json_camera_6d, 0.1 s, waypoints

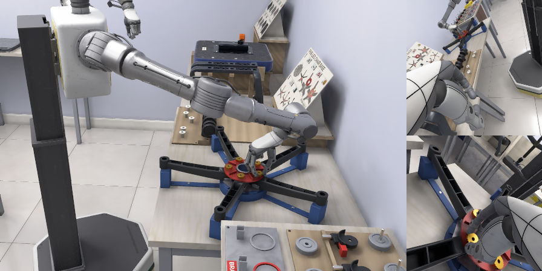R 198 127 1400, -4 89 45, -99 2 -13, 15, tips 16 35 134, 26 65 135, 6 67 135, -11 47 60. L -379 -515 2118, -4 89 46, -54 -40 74, 4, tips 17 -36 122, 19 -66 124, 7 -47 80, -11 -43 71. Base. Camera 1620, 4 -89 -46
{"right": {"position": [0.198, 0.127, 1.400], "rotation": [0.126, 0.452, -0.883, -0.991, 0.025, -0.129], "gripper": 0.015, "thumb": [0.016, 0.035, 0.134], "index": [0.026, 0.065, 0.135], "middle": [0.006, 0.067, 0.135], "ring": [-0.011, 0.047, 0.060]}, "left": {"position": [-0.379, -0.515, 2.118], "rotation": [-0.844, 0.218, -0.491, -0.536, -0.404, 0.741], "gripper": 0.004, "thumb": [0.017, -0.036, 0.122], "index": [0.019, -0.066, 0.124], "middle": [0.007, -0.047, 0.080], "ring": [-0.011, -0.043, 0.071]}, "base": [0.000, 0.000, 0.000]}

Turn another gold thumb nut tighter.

{"right": {"position": [0.197, 0.127, 1.401], "rotation": [0.013, 0.451, -0.892, -0.999, -0.028, -0.029], "gripper": 0.000, "thumb": [0.019, 0.072, 0.116], "index": [0.022, 0.049, 0.128], "middle": [0.006, 0.049, 0.126], "ring": [-0.011, 0.047, 0.060]}, "left": {"position": [-0.379, -0.515, 2.118], "rotation": [-0.841, 0.217, -0.495, -0.539, -0.405, 0.738], "gripper": 0.003, "thumb": [0.017, -0.036, 0.122], "index": [0.018, -0.065, 0.124], "middle": [0.007, -0.047, 0.080], "ring": [-0.011, -0.043, 0.071]}, "base": [0.000, 0.000, 0.001]}
